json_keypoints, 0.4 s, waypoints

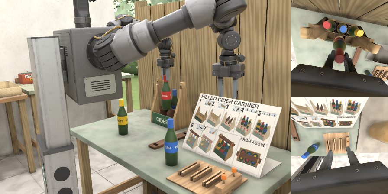R 500 -350 340, 0 -1 -100, 41 -91 1, 42. L 618 298 308, -1 -1 -100, 15 -99 0, 28. Camera -253 -1112 592, 44 86 -23, 88 -47 -5
{"right": {"points": [499.1, -349.0, 459.8, 486.8, -321.7, 339.5, 512.2, -378.5, 340.1]}, "left": {"points": [619.3, 298.5, 428.3, 621.6, 274.1, 308.4, 614.6, 321.7, 308.2]}}

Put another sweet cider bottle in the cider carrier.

{"right": {"points": [499.1, -349.1, 459.7, 486.8, -321.8, 339.4, 512.1, -378.6, 340.0]}, "left": {"points": [620.8, 298.7, 376.4, 621.4, 288.1, 256.5, 618.5, 307.9, 256.4]}}
